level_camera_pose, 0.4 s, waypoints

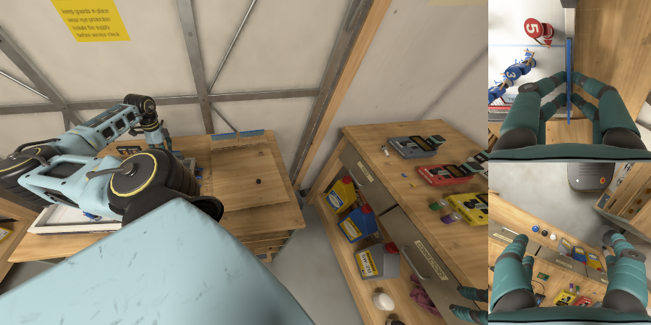R 367 315 -57, 0 100 0, -60 0 80, 112, tips 19 -66 131, 19 66 131, -19 66 131, -19 -66 131. L -338 506 480, 0 100 -1, -4 1 100, 1, tips 19 7 131, 19 -10 131, -19 -9 131, -19 8 130. Base. Head 53 50. Camera 604, 0 77 64, 100 0 0
R592579236500600500440500580112t500500500i500500500m500500500r500500500 L416627370500600499496501600001t500500500i500500500m500500500r500500500 B500500500 E500500

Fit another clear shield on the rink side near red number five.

L416624370500600498496502600017t500509500i500493500m500493500r500509501 E499500
